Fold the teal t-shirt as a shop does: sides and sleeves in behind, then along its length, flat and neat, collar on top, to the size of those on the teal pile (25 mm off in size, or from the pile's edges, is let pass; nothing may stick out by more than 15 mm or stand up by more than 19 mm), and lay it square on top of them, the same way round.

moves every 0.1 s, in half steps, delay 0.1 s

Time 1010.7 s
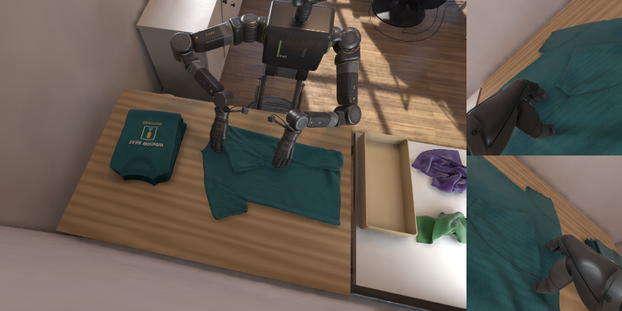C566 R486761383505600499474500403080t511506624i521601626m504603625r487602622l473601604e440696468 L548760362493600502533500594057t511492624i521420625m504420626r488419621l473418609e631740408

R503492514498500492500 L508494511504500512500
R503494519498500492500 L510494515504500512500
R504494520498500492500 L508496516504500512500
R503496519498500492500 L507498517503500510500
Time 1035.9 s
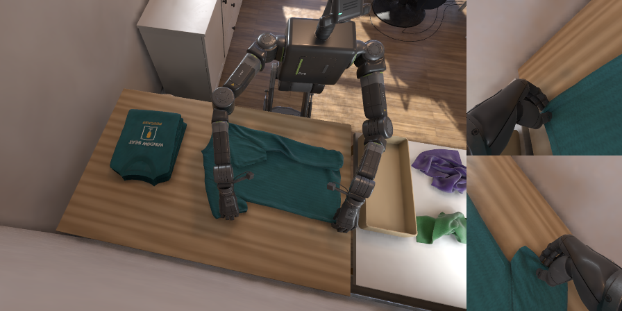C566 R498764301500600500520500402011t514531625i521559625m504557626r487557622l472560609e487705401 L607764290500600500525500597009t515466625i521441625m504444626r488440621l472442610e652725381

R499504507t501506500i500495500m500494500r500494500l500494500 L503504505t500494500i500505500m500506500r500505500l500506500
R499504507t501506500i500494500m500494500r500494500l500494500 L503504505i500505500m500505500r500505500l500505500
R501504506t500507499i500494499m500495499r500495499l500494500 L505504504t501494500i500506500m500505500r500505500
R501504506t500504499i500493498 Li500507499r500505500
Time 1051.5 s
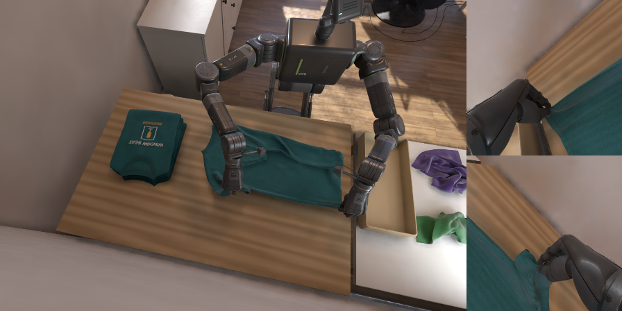C566 R502736319500600500499500400000t515539625i521551626m504548626r487547621l472548610e471686417 L610748301500600500525500597000t515460625i521447627m502450627r488453622l472451610e664723382

R512478539500514500500 L507488521
R512478539500512500500 L507490521
R512480539500512500500 L507492521
R514482540502514499500e492484515 L505492522500502500500
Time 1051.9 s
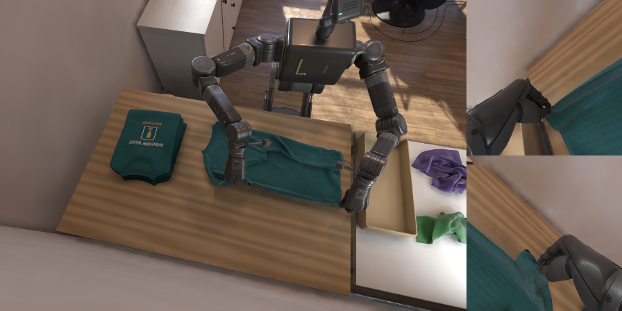C566 R504732328500600499489499401000t515539624i521551626m504548626r487547621l472548610e468684421 L611745305500600500525500597000t515460625i521447627m502450627r488453622l472451610e667724384

R515482542502514499500 L505492522
R514484543500512500500 L508492523
R513490541501512502500 L508492523
R513492541501514502500 L507494521500502500500
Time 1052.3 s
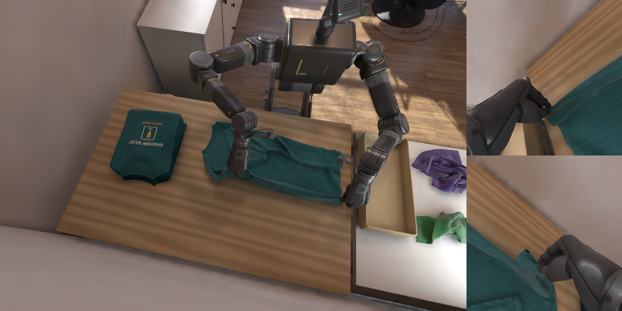C566 R507729336500600499479499402000t515539624i521551626m504548626r487547621l472548610e465681425 L612744309501600500526500597000t515460625i521447627m502450627r488453622l472451610e670725385

R513496541498514501500 L507498521498502501500
R513500541496514502500 L508502523
R514504543495514503500 L509502525496500502500
R514506543494514501500 L508502523495500503500
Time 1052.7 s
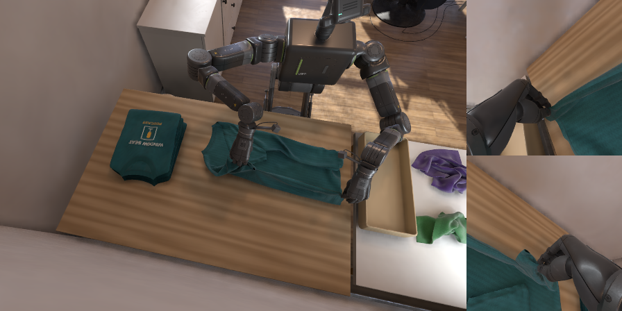C566 R509728345499600498469498405000t515539624i521551626m504548626r487547621l472548610e464681428 L613744314500600499527501596000t515460625i521447627m502450627r488453622l472451610e673727387

R514508543494514501500 L508506523e524508515
R513510541496514502500 L508506523496500500500
R512512539496514502500e503496501 L507506521496500500500
R512514539495514503500 L507506521495500503500
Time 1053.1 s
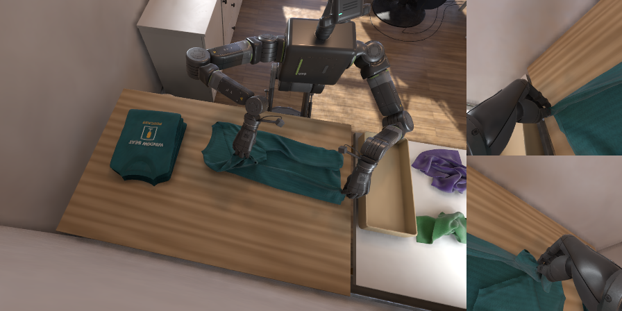C566 R512730353497600494459493409000t515539624i521552626m504548626r487547621l472548610e462682431 L615745318499600495527505596000t515460625i521447627m502450627r488453622l472451610e678729390

R512514539495514503500 L507508521495500503500
R511516537496514505500 L507510521496502500500
R512518536496512505500 L506510520496502500500
R512520536495512503500 L506510520495502503500
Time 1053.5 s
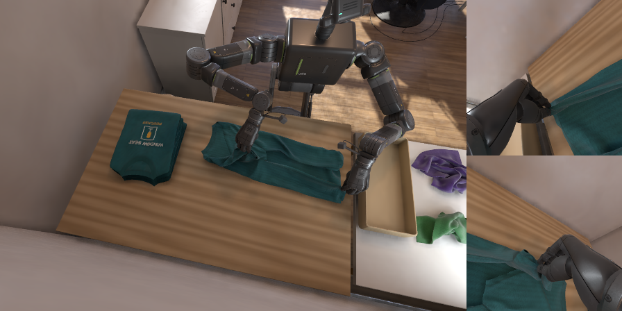C566 R514734361494599490450489414000t515539624i521552626m504548626r487547621l472548610e462682430 L616747323498600491527509596000t515460625i521447627m502450627r488453622l472451610e682732394

R512522535495512503500 L505510518495502503500
R510522531494512506500 L505510518494500501500
R509522529496510505500 L506512515496500500500
R509520525497508504500e508500485 L505512513496500502500
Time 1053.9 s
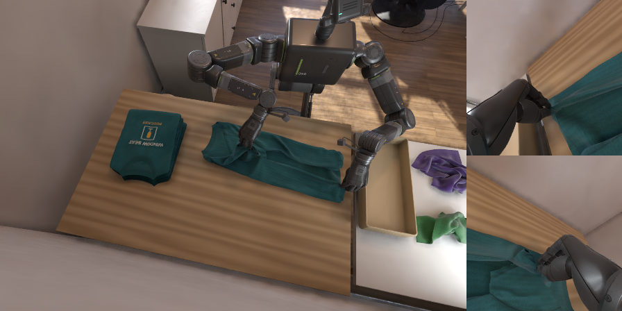C566 R516740369490598486442483420000t515539624i521552626m504548626r487547621l472548610e464685427 L617751326497599487528514595000t515460625i521447627m502450627r488453622l472451610e686735398

R507520521497506504500 L504510512e510506511
R507522521496504502500e507506487 L504508512498500501500
R507526521498504501500 L503514510
R505516518496506502500 L502504508496500500500
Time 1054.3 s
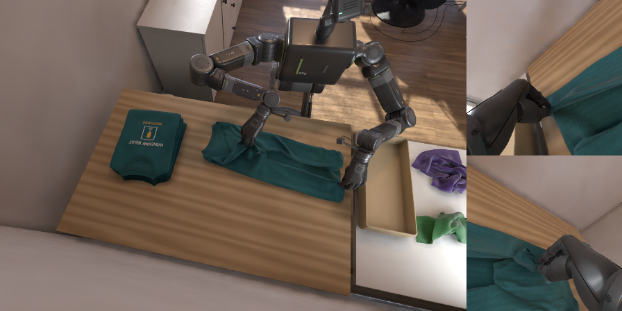C566 R518745373488598484439480423000t515539624i521552626m504548626r487547621l472548610e466686424 L617753328496599485528515595000t515460625i521447627m502450627r488453622l472451610e688736400

R505522518499506503500 L501512511
R504520512497504504500 L502508508498500501500
R504512507 L503504505
R502502504
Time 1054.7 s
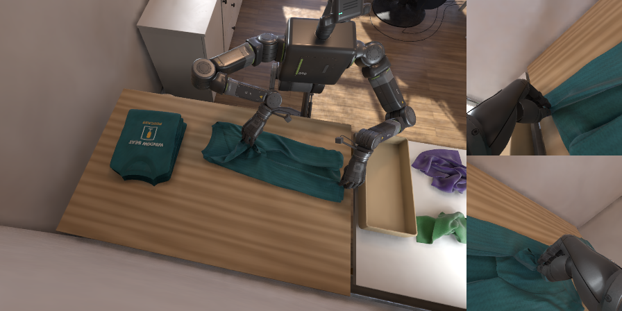C566 R518749376486597483437478425000t515539624i521552626m504548626r487547621l472548610e467688421 L618755330496599484528517595000t515460625i521447627m502450627r488453622l472451610e689737402

hold
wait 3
R498498501
R498498501500502500500
hold
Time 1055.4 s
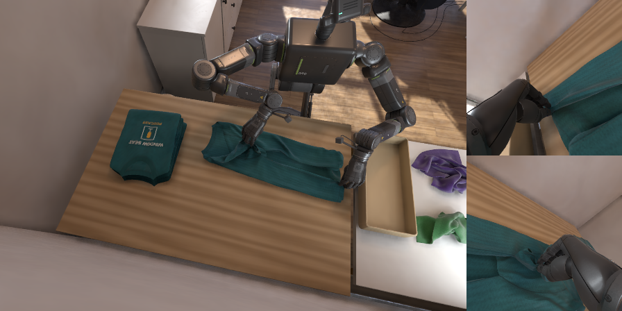C566 R518749376485597483437477425000t515539624i521552626m504548626r487547621l472548610e467688421 L618756330495599484528517595000t515460625i521447627m502450627r488453622l472451610e690737402

hold
hold
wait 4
R496478488504494498500 L496488493502500499500
R490458473504488495500 L494476485504500498500
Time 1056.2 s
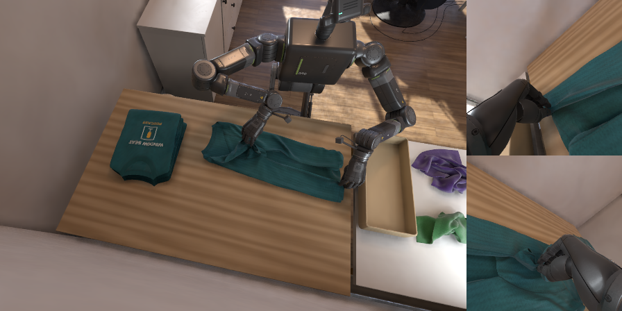C566 R518749376485598484437478425000t515539624i521552626m504548626r487547621l472548610e467688421 L618755330496599484528517595000t515460625i521447627m502450627r488453622l472451610e690737402

R487450466506486494500 L493472483506498499500
R488452468506486494500 L495474482506498499500
R488456468506486494500 L494478480505498497500
R488460465506486494500 L494480480504500498500
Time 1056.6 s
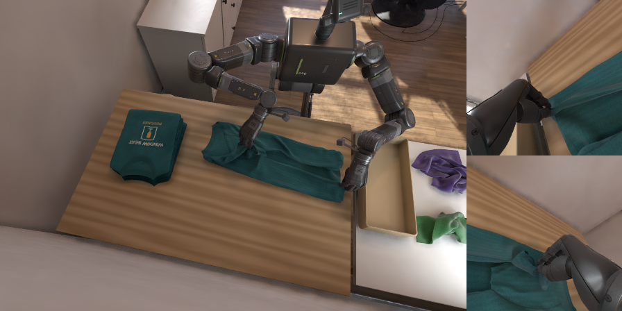C566 R516739369491599487444484419000t515539624i521552626m504548626r487547621l472548610e463685428 L616750326497599488527512595000t515460625i521447627m502450627r488453622l472451610e686735398

R488466464507486496500e493484517 L495482482504500500500e492494489
R488472464507486496500 L497484481506498499500e483486480
R488476464505484497500 L497486481505498497500
R486480465505484497500 L493486483504500498500
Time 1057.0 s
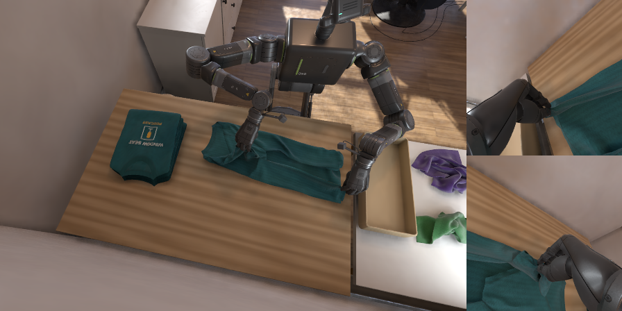C566 R513733360495600492453490412000t515539624i521552626m504548626r487547621l472548610e462682432 L615747321498600492526508596000t515460625i521447627m502450627r488453622l472451610e682732393

R486482465505482497500 L493490483504500500500
R487480462504482498500 L494490480504500500500
R486482460504482498500 L494490480504500498500
R486486460504482498500 L495490482504500498500
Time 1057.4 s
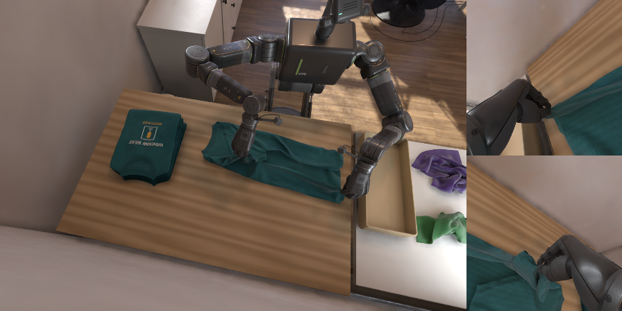C566 R510729352498600495465495407000t515540624i521551626m503548626r487547621l472548610e461682433 L614745317499600496526505596000t515459625i521447627m502450627r488453622l472451610e678729390

R486488460505482497500 L495492482504500498500
R485490463505484497500 L497494481504500498500
R486494465504484498500e508496489 L497496481504500500500
R488496464502484499500e509494486 L497498481
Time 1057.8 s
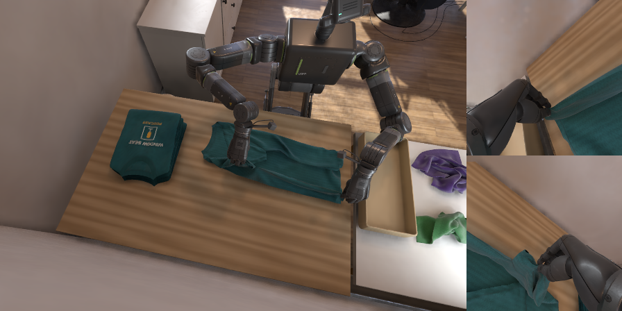C566 R506728343500600499477499403000t515540624i521552626m503548626r487547621l472548610e462682431 L612745313500600499527501596000t515459625i521447627m502450627r488453622l472451610e673727387

R488498464500484500500 L495498482500498500500
R488502464500486500500 L495500482
R486504465498486501500 L495502482
R486506465498486501500 L497502481
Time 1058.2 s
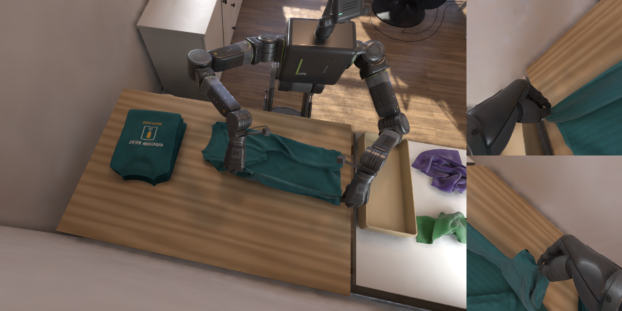C566 R503728335500600500489500401000t515540624i521552626m503548626r487547621l472548610e464682428 L611745308500600500526500597000t515459625i521447627m502450627r488453622l472451610e670725385

R488508465500486500500 L498504483
R489508467500486500500 L496504484500498500500
R489508467498486501500 L496506484
R490510469498486501500 L496504484
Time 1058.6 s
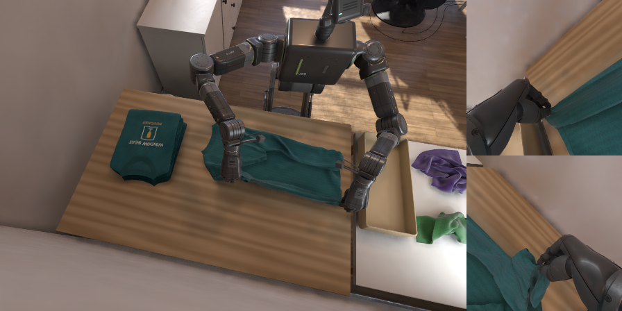C566 R500730327500600500499500400000t515540624i521552626m503548626r487547621l472548610e466683424 L610746304500600500525500597000t515459625i521447627m502450627r488453622l472451610e667724383

R491512471500488500500 L497506486
R494514472500490500500 L497506486
R494516472498490501500 L498508488
R494520472498490501500 L498508488
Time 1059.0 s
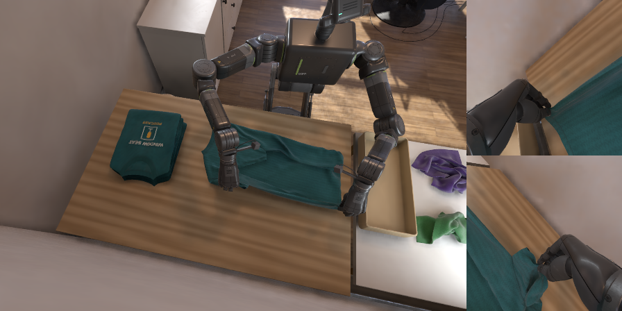C566 R498734320500600501508501400000t515540624i521552626m503548626r487547621l472548610e469686419 L609748301501600500525500597000t515459625i521447627m502450627r488453622l472451610e664723382

R495522473500492500500e519508476 L498508488
R496524475500492500500 L498510488
R494524476498490501500 L498512488
R496524480498490501500 L499510489
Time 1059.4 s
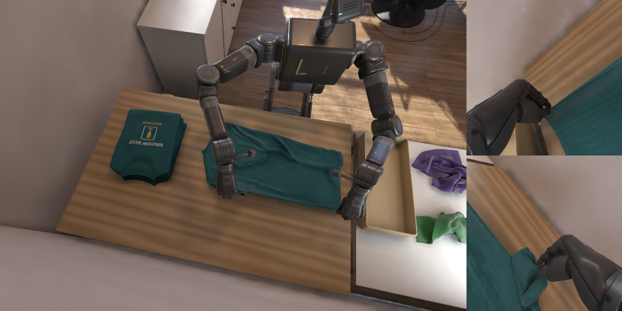C566 R497739314500600500515500401000t515540624i521552626m503548626r487547621l472548610e472688414 L608751298500600500525500597000t515459625i521447627m502450627r488453622l472451610e661723382

R498514488 L500504496
L500500500
hold
hold
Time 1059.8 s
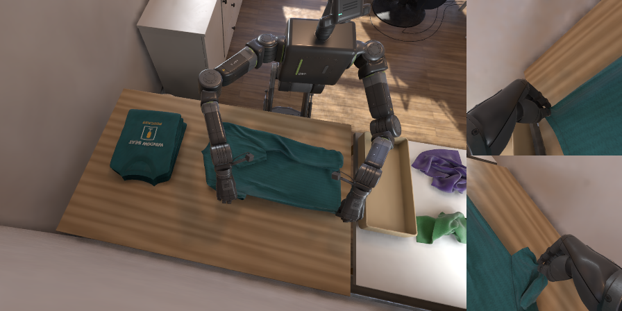C566 R496743311500600500519500402000t515540624i521552626m503548626r487547621l472548610e474691412 L608752296501600500525500597000t515459625i521447627m502450627r488453622l472451610e659723381

hold
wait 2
R504496503
hold
hold
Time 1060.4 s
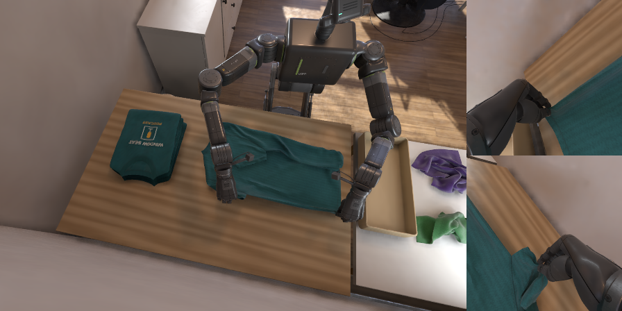C566 R496742311500600500518500402000t515540624i521552626m503548626r487547621l472548610e474691412 L608752296501600500525500597000t515459625i521447627m502450627r488453622l472451610e659723381

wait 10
R501502497 L503500501
R499510494 L502504499
R500516491 L500508496
R500518491 L500508496
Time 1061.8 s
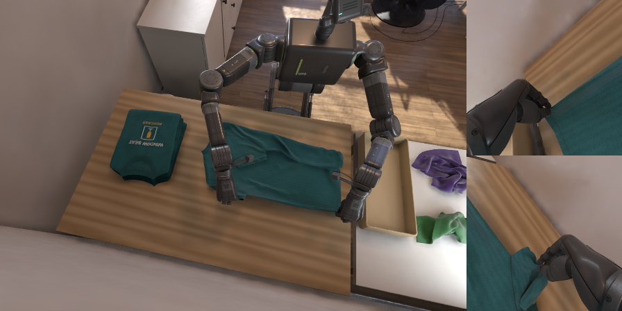C566 R496744310500600500518500402000t515540624i521552626m503548626r487547621l472548610e475692411 L608753296500600500525500597000t515459625i521447627m502450627r488453622l472451610e659723381

R501522488 L502508495
R501524488 L502510495
R501526488 L500512496
R501524486 L500512496
